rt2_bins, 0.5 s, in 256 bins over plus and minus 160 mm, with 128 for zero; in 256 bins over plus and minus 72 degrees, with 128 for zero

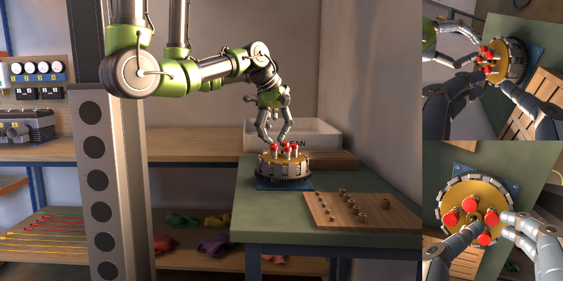R 362 10 990, 0 0 -100, -92 -39 0, 20, tips 0 -19 145, 12 18 146, -12 18 147. L 361 174 1016, 9 -87 -48, -20 46 -87, 20, tips 0 19 146, 12 -18 146, -12 -18 147. Base. Camera 296 -873 1167, -13 97 -20, 99 12 -3

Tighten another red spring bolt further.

0 131 131 113 128 128 131 214 128 128 128 128 128 128 128 128 128 128 128 128 128 128 128 214 128 128 128 128 128 128 128 128 128 128 128 128
